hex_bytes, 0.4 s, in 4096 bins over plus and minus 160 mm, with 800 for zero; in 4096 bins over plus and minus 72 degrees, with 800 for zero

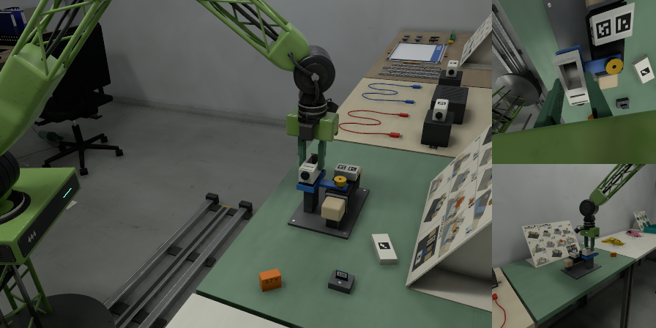R 126 519 893, 0 100 1, 89 0 -46, 35. Base. Camera 648, -3 49 87, 100 6 0

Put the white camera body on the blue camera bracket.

80280487C80D7FC7F5C09800800800
